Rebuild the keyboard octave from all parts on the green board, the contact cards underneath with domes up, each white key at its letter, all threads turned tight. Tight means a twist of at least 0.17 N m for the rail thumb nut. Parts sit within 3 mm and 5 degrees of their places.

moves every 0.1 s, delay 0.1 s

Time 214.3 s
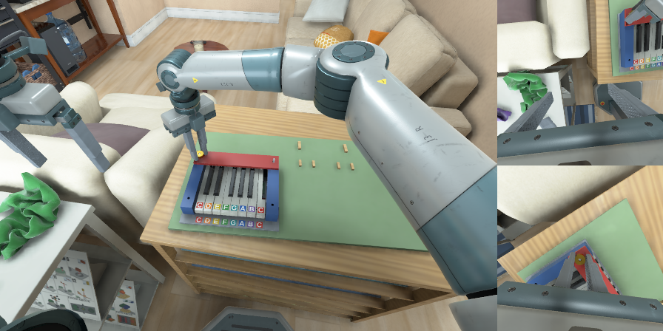C550 R460630365500600500579500561023e538550334 L406592324500600500600500491128e338541276

R501499499501578500500
R501499499500579500500
R501499499500580500500
R500499499500580500500
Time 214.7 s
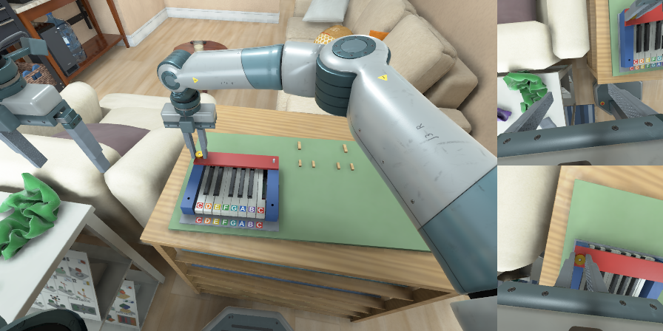C550 R460630365500600500599500487023e538548333 L406593324500600500600500491128e338541276

R500499499500581500500
R500499499500581500500
R500499499500581500500
R500499500500580500500e495491498
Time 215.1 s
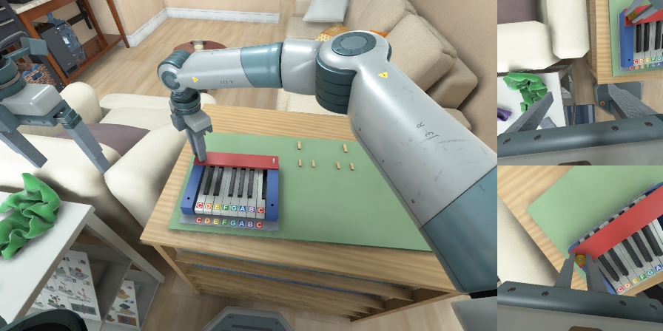C550 R460630365500600500556500417023e537547333 L406593324500600500600500491128e338541276

R500499500500580500500
R500499500501580500500
R500499500501581500500
R500499500501581500500
